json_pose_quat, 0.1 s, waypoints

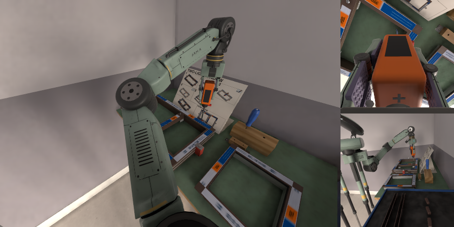R 746 25 250, 0 -2 -100, 4 -100 2, 41. Base. Camera 238 29 506, 75 27 -61, 33 -94 0
{"arm": {"position": [0.746, 0.025, 0.250], "rotation": [0.008, 1.000, 0.018, 0.000], "gripper": 0.041}, "base": [0.000, 0.000, 0.000]}

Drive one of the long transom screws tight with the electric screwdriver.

{"arm": {"position": [0.774, 0.087, 0.240], "rotation": [0.008, 0.994, -0.107, 0.000], "gripper": 0.032}, "base": [0.001, 0.001, 0.000]}
